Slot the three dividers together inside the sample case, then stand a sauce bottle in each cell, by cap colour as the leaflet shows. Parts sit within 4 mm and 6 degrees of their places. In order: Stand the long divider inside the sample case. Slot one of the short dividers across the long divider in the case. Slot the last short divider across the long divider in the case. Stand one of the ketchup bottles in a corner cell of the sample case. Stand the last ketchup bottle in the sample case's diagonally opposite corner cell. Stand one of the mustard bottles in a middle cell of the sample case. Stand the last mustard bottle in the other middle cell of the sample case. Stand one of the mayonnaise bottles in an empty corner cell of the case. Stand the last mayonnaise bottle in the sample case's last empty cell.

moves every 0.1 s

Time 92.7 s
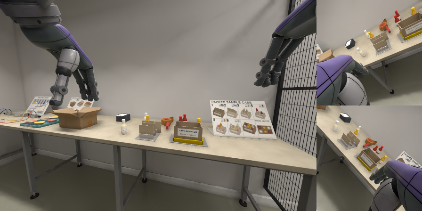C507 R556493293500600500495500600096t515488623i521606624m504606625r487607622e600484222 L454502311500600500505500400096t515512623i521394624m504394625r487393622e403502262 E497507

hold
R500498500 L500498500
R500492499e500493498 L500492499e504500508
R500485498e500485497 L500484498e505496511
R500479499e499479496 L500479499e505487506
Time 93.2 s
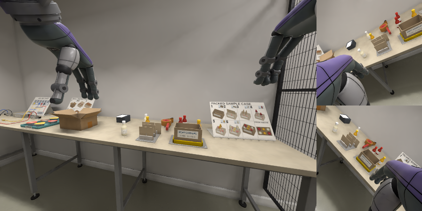C507 R556492294500600500495500600096t515488623i521606624m504606625r487607622e600485222 L454501312500600500505500400096t515512623i521394624m504394625r487393622e405505266 E497507

R500476499e497477497 L500476499e505480500
R500474499501500500500e496477497 L500474500501500500500e505478499
R500477500e497479498 L500477500e503480498
R500482501e499481499 L500482500e501482498
R500481501e499480499 L500481500e502481498
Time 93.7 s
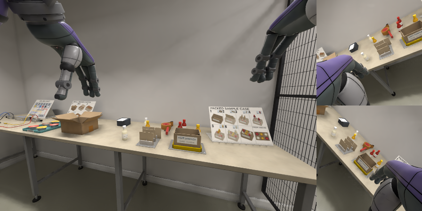C507 R556490296500600501495499600096t515488623i521606624m504606625r487607622e598484223 L454499314500600501505501400096t515512623i521394624m504394625r487393622e406505268 E497507

R500480500e498479498 L500480500e502481499
R500480499e499479498 L500481500e502481499
R500480500e498479499 L500480501e502480498
R500480501e498480499 L500480501e503480498
R500481501e499480499 L500481500e502482499
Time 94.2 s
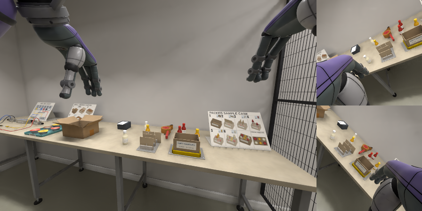C507 R555490299500600501495499600096t515488623i521606624m504606625r487607622e597482225 L454499317500600501505501400096t515512623i521394624m504394625r487393622e407504269 E497507

R500482501e500480499 L500483500e501482499
R500486501e501481499 L500487501e499484499
R500494501499500500500e501488500 L500494502499500500500e499491500
R500499502 L500499502
hold
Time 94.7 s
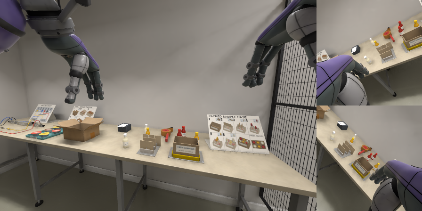C507 R555492301500600500495500600096t515488623i521606624m504606625r487607622e597482226 L454502319500600500505500400096t515512623i521394624m504394625r487393622e407506271 E497507

hold
hold
hold
R501500499
R506500499500501500500
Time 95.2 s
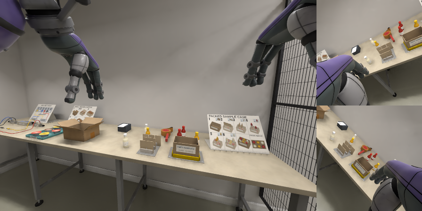C507 R556492301500600500496500600096t515488623i521606624m504606625r487607622e597482226 L454502319500600500505500400096t515512623i521394624m504394625r487393622e407506271 E497507

R515500498501503501500
R526500496502505502500
R537501494503507503500e516514486
R544504493503508504500e519519483
R550509492502509505500e523525483
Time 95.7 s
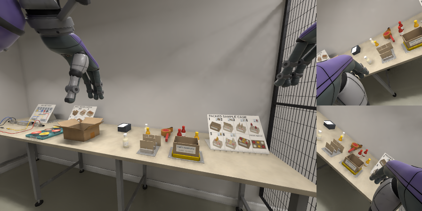C507 R571493299495600504506496600096t515488623i521606624m504606625r487607622e605489221 L454502319500600500505500400096t515512623i521394624m504394625r487393622e407506271 E497507

R553515491501509506500e525530485
R553522491501508507500e526536487
R550530494500507508500e525542491
R546537498499506508500e524546497
R537542502498503507500e522547504
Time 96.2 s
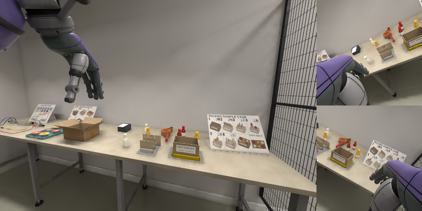C507 R599507295481598507521497598096t515488623i521606624m504606625r487607622e619511215 L454501319500600500505500400096t515512623i521394624m504394625r487393622e407506271 E497507

R525544509498500506500e519548513
R513546516497498505500e515548521
R500544522497495503500e509541528
R488539526497492501500e505535534
R477533528498490499500e500532539
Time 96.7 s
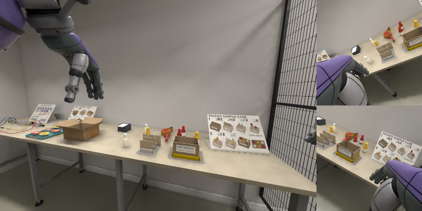C507 R602532306472596500512503599096t515488623i521606624m504606625r487607622e626535228 L454501319500600500505500400096t515512623i521394624m504394625r487393622e407506271 E497507

R469524529499489497500e496524543 Le500499500
R464518529499488494500e493516545
R460509527501488492500e489508545
R459504523502489491500e487502541
R462500518502490491500e487497534
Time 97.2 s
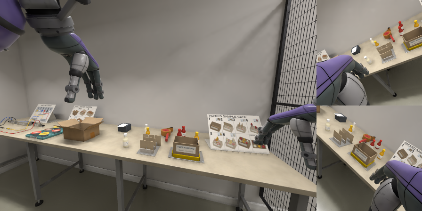C507 R582539320486599496491503600096t515488623i521606624m504606625r487607622e621543251 L454501319500600500505500400096t515512623i521394624m504394625r487393622e407506270 E497507

R465497515503491491500e487493529
R471495512503493492500e488494524
R476496508503494494500e489492519
R482497505502496495500e493495512
R490497503502497497500e495497508
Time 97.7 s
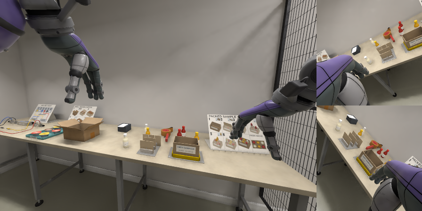C507 R569537325499600499480500598096t515488623i521606624m504606625r487607622e615539264 L454502319500600500505500400096t515512623i521394624m504394625r487393622e407506271 E497507

R496499502e498498503
R499499500500500500500
hold
R500501500
hold
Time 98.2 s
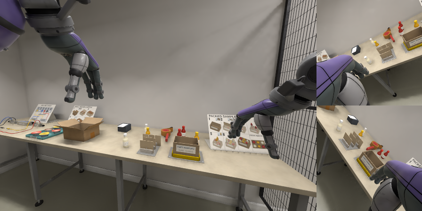C507 R568537326500600500479500598096t515488623i521606624m504606625r487607622e614539265 L454501319500600500505500400096t515512623i521394624m504394625r487393622e407506271 E497507

hold
Li501500500r500511501
Li502500500m501500500r500542494
Li502500500m502500500r502563467
Lr503549448
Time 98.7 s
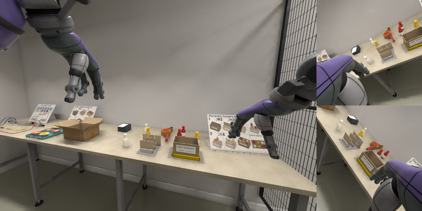C507 R568537326500600500479500598096t515488623i521606624m504606625r487607622e614539265 L454501319500600500505500400096t515512623i523395624m505394625r488451601e407506271 E497507

Lr502522457
Lr501503478
Lr500500492
hold
hold
Ri501500500r500489501
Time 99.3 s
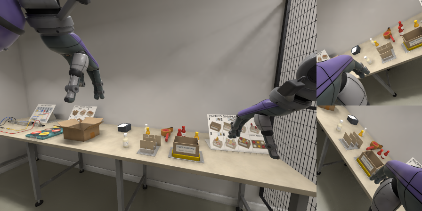C507 R568537326500600500479500598096t515488623i521606624m504606625r487607622e614539265 L454501319500600500505500400096t515512623i523394624m506394625r490460566e407506271 E497507

Ri502500500m501500500r500458494
Ri502500500m502500500r502437467
Rm502500500r503451448
Rr502480458
Rr501497480
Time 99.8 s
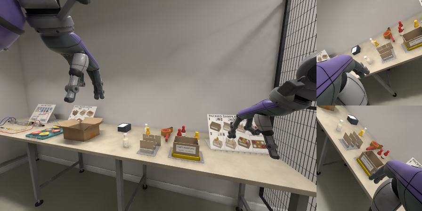C507 R568537326500600500479500598096t515488623i523606624m506606625r490540574e614539265 L454501319500600500505500400096t515512623i523394624m506394625r490460566e407506271 E497507

Rr500499493
Rr500500495
B502499500
B508498501
B516496503
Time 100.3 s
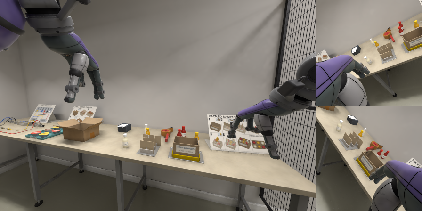C507 R568537326500600500479500598096t515488623i523606624m506606625r490540566e615539266 L454501319500600500505500400096t515512623i523394624m506394625r490460566e408506272 E497507

B525493504
B533491505
B540489507
B546487508
B551486508
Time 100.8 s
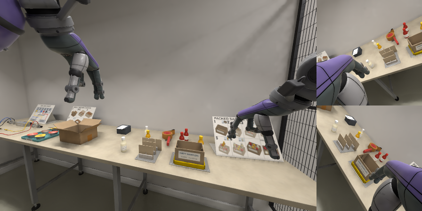C507 R568537326500600500479500598096t515488623i523606624m506606625r490540566e615539268 L454501319500600500505500400096t515512623i523394624m506394625r490460566e408506273 E497507

B556485509
R500500501 B560484510
B563483511
B566482511
B566482511
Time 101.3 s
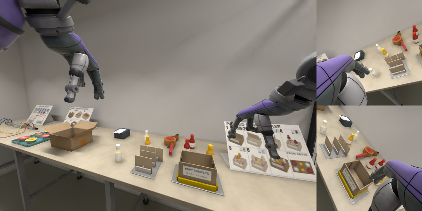C507 R568537326500600500479500598096t515488623i523606624m506606625r490540566e614539265 L454501319500600500505500400096t515512623i523394624m506394625r490460566e407506271 E497507

L500500500 B565482511
B566482511
B562483510
B560484510
B556485509
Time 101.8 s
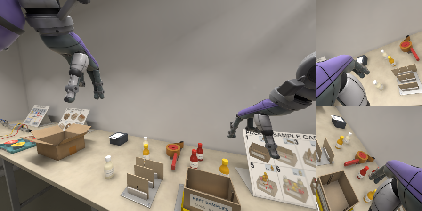C507 R568537326500600500479500598096t515488623i523606624m506606625r490540566e615539268 L454501319500600500505500400096t515512623i523394624m506394625r490460566e408505273 E497507

B550486508
B545487508
B540489507
B532491505
B524493504
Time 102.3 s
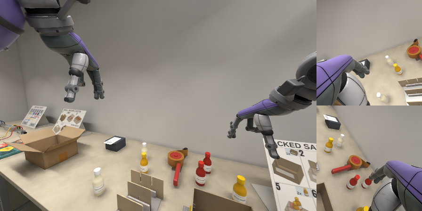C507 R568537326500600500479500598096t515488623i523606624m506606625r490540566e614538264 L454501319500600500505500400096t515512623i523394624m506394625r490460566e407505270 E497507

B516496503
B508498501
hold
hold
hold
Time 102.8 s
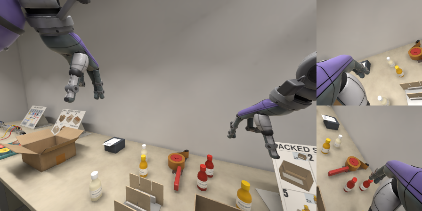C507 R568537326500600500479500598096t515488623i523606624m506606625r490540566e614539265 L454501319500600500505500400096t515512623i523394624m506394625r490460566e407506271 E497507

hold
hold
hold
hold
E500503
E497522
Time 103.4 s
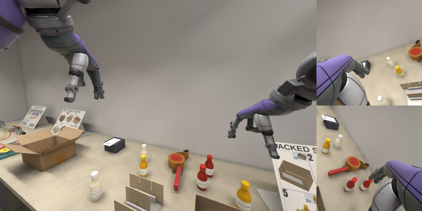C507 R568537326500600500479500598096t515488623i523606624m506606625r490540566e614539265 L454501319500600500505500400096t515512623i523394624m506394625r490460566e407505271 E497508

E493552
E488584
E485603
E485603
E488583
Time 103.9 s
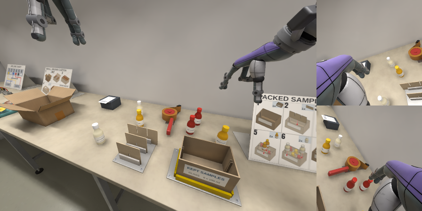C528 R563529330500600500475500597096t515488623i523606624m506606625r490540566e612530271 L450493317500600500510500400096t515512623i523394624m506394625r490460566e405497267 E494528

hold
hold
hold
hold
hold
hold
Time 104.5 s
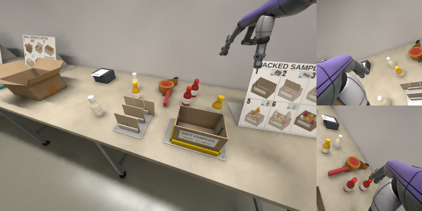C541 R560524334500600500471500596096t515488623i523606624m506606625r490540566e611526277 L447488318500600500513500401096t515512623i523394624m506394625r490460566e404493266 E493541

hold
L504510505500502500500t500496501i500507501m500504500e496502497
L509522511501505500500t500491501i500513501m500509500e493507498
L513534516501507500500t500489501i501514501m500512500e493515504
L516542520501508500500t500487500i501511500m500512500
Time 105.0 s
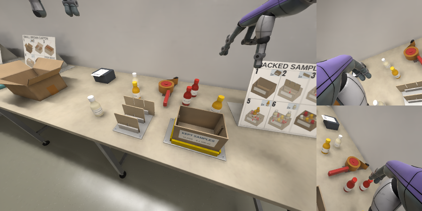C541 R560524334500600500471500596096t515488623i523606624m506606625r490540566e611526277 L451500323500600501505501400080t515502624i524409626m506405625r490460566e402496266 E493541

L517545522501509499500t500488500i500511500m500512500
L518547523501509499500t500488500i500511500m500512500
L518546522502509500500t500487500i500511500m500512500
L518546522502510500500t500488500i500512500m500512500
L518547522501510499500t500490500i500511500m500512500
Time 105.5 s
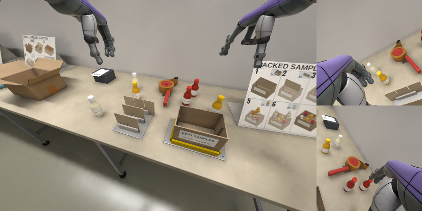C541 R560524334500600500471500596096t515488623i523606624m506606625r490540566e611526277 L460523334500600503489503401046t515484624i524425626m506422625r490460566e401511273 E493541

L518548523501510499500t500491500i500506500m500510500
L518548523502509500500t500498500i500503500m500505500
L517547523502509500500t500497500m500503500
L518547523502510499500t500499500i500502500
L517546522502509499500t500490498i499506498m500505498r500499498
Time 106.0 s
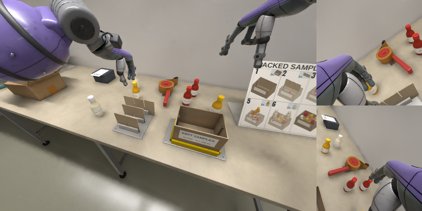C541 R560524334500600500472500596096t515488623i523606624m506606625r490540566e611526277 L471551348502600505469506405029t515476624i524433626m506432625r490460566e404526279 E493541

L515547519501508500500t500498500i500501500m500501500r500499500e507523506
L512546515501506500500i500498500m501499500e507521505
L507536509501503500500r500500501e504518502
L502526504501501500500t500501500e500513499
L500513501
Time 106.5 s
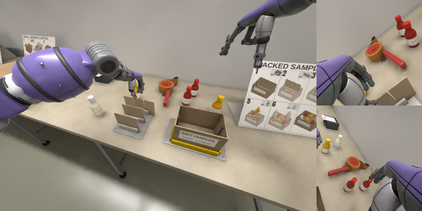C541 R560524334500600500471500596096t515488623i523606624m506606625r490540566e611526277 L476571354502600506461507408027t515474624i524432625m507432625r490459566e408536281 E493541

hold
hold
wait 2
L500509500
L500519500500501499500
L500521500
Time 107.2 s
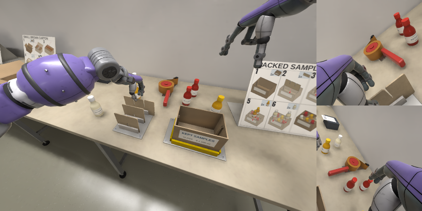C541 R560524334500600500471500596096t515488623i523606624m506606625r490540566e611526277 L476575354503600506461507408027t515474624i524432625m507432625r490459566e407539281 E493541

L499518500
L500510500
L500503500
hold
hold
Lt501485499i498508500m497509501
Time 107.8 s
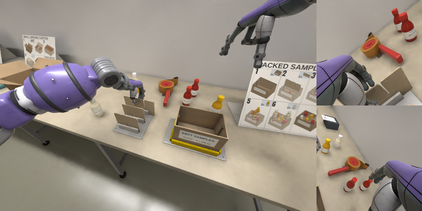C541 R560524334500600500471500596096t515488623i523606624m506606625r490540566e611526277 L476580354503600507461507408027t515474624i524432625m507432625r490459566e407542280 E493541

Lt502483499
Li498508500m498510500
Li499509499m500507499
Li499506500
Lt500498500i500505500m500503500
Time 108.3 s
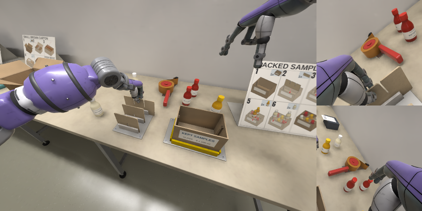C541 R560524334500600500471500596096t515488623i523606624m506606625r490540566e611526277 L476580354503600507461507408000t517459624i521443625m504444626r490459566e407542280 E493541

Lt499495499i500506499m500504499
Lt499493498i500507499m500504499
L500501500t499491497i499508498m500504498
Lt499489496i499509497
Lt499487494i499504498m500503497
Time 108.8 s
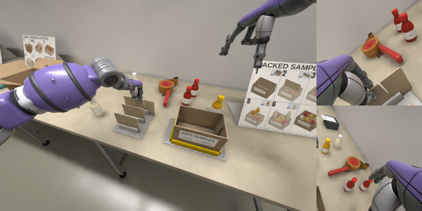C541 R560524334500600500471500596096t515488623i523606624m506606625r490540566e611526277 L476580354503600507461507408000t516459624i521446626m504446625r490459566e407541280 E493541

hold
L500499500
L500489500
L500477500
L500463500
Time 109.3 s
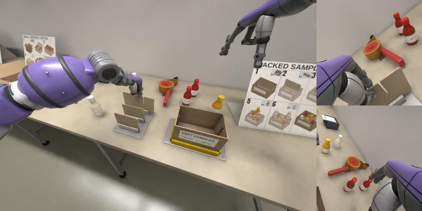C541 R560524334500600500471500596096t515488623i523606624m506606625r490540566e611526277 L476573354503600506461507408000t516457623i521444626m503445625r490459566e407539280 E493541

L502455500e504476505
L508450499e508472507
L516453497e513474509
L530462494e520478512
L542474492501500499500e526483514
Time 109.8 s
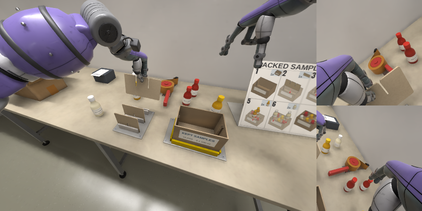C541 R560524334500600500471500596096t515488623i523606624m506606625r490540566e611526277 L486550352503600507461508408000t516457623i521443626m503445625r490459566e413526285 E493541

L549486490
L551496488501500498500
L551501483
L549500478501500498500
L546500471501500498500e527494508
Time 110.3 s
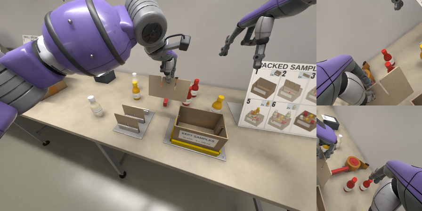C541 R560524334500600500472500596096t515488623i523606624m506606625r490540566e611526277 L513548343507599509461511408000t516457623i521443626m503445625r490459566e430523292 E493541

L542500467e525492506
L538500464500500498500e524495505
L537500462e525494504
L535500462500500499500
L532501465501500499500
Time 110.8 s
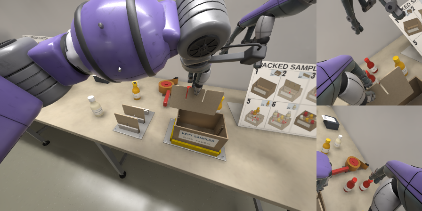C541 R560524334500600500471500596096t515488623i523606624m506606625r490540566e611526277 L533548323509599509462512408000t516457623i521443626m503445625r490459566e444519295 E493541

L523506475
L514509485
L505506494
hold
L500500500
hold
